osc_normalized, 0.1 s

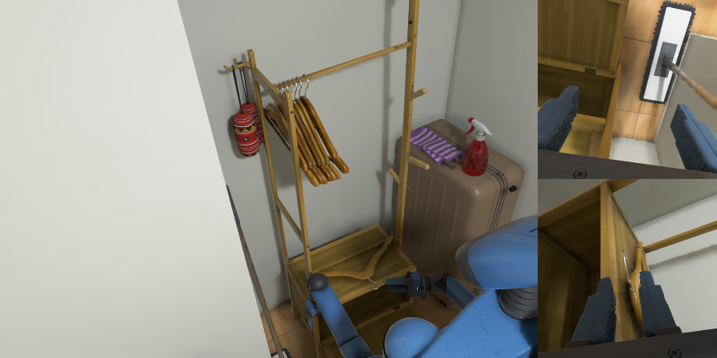R 604 -118 466, 54 83 -14, 25 -1 97, 27. L 568 215 523, 0 0 -100, 0 100 0, 94. Camera -300 597 2052, 73 -23 -65, -40 -91 -13

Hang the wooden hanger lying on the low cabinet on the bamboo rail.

[0.022, 0.033, -0.004, 0.000, 0.000, 0.000, 0.43, 0.000, 0.000, 0.000, 0.000, 0.000, 0.000, -1.00]
